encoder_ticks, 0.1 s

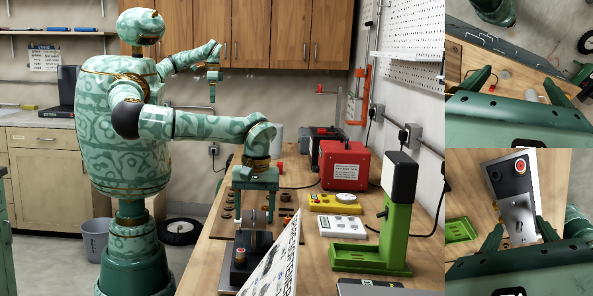R joints 70 83 -72 90 118 -101 -44, 398 -543 135, 0 0 -100, -99 14 0, 69. L joints 135 79 -107 130 157 -129 98, 309 341 310, 0 0 -100, 0 100 0, 110. Torso joints 413. Base. Camera 276 -1489 542, 4 97 -24, 100 -4 1
2845,2989,1227,3069,3396,896,1550,69,3582,2948,828,3524,3837,579,3167,110,413,0,0,2048

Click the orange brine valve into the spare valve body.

2871,2996,1245,3077,3430,836,1579,69,3583,2948,828,3524,3837,579,3167,110,414,0,0,2048
